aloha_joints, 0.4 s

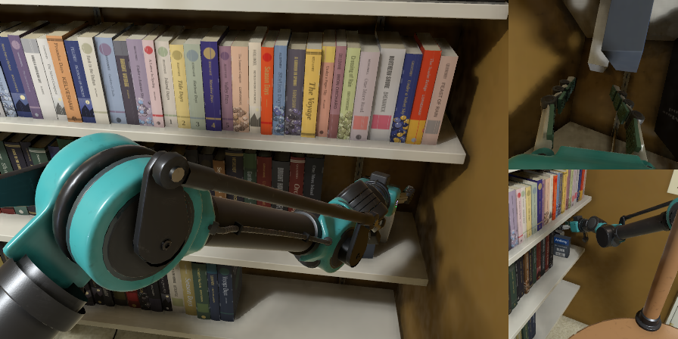R joints -99 63 126 30 26 -33, -10 987 159, -36 85 -38, -92 -39 0, 70. Camera 456 271 722, -68 50 -54, 59 80 0
[-1.729, 1.105, 2.200, 0.522, 0.451, -0.569, 0.60]

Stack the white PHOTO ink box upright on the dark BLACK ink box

[-1.738, 1.116, 2.191, 0.460, 0.437, -0.497, 0.60]
